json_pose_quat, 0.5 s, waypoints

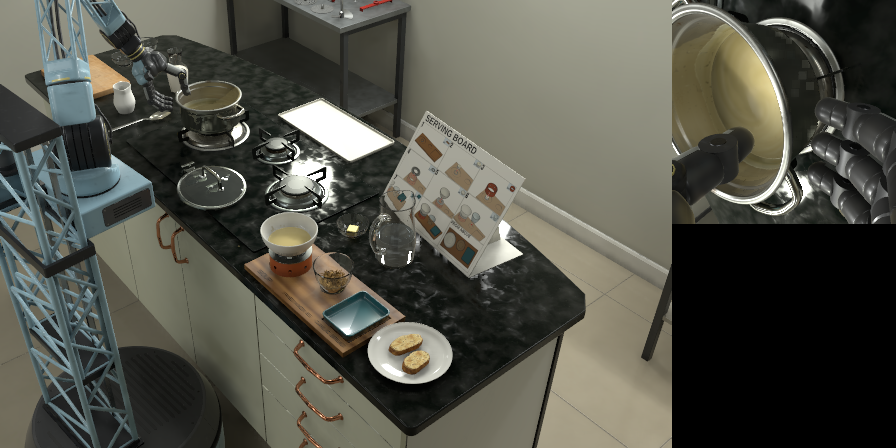R 578 362 155, 44 -31 -84, -69 49 -54, 47, tips 0 -37 176, 30 33 178, 0 33 178, -30 33 178. Base. Camera -680 -1660 1367, 56 57 -60, 71 -70 0
{"arm": {"position": [0.578, 0.362, 0.155], "rotation": [0.128, -0.441, 0.853, -0.247], "gripper": 0.047, "thumb": [0.000, -0.037, 0.176], "index": [0.030, 0.033, 0.178], "middle": [0.000, 0.033, 0.178], "ring": [-0.030, 0.033, 0.178]}, "base": [0.000, 0.000, 0.000]}

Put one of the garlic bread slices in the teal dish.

{"arm": {"position": [0.568, 0.369, 0.225], "rotation": [0.134, -0.439, 0.853, -0.246], "gripper": 0.046, "thumb": [0.000, -0.036, 0.176]}}
